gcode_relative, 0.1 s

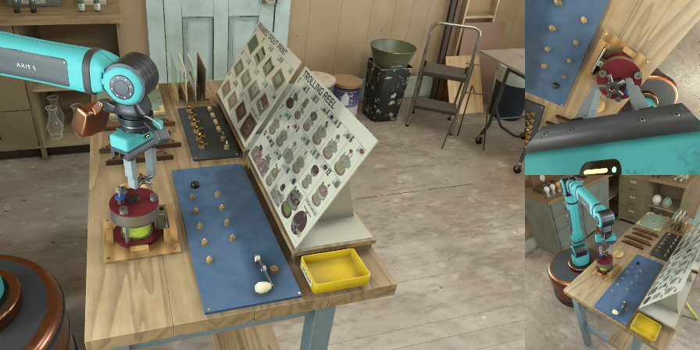R 446 -426 164, 1 0 -100, -92 -40 -1, 46. Camera 113 -1252 742, 53 65 -54, 80 -60 6

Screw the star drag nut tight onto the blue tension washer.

G91 G1 X-8.5 Y5.2 Z-0.8 A-0.1 B-0.1 C1.2 S36.3
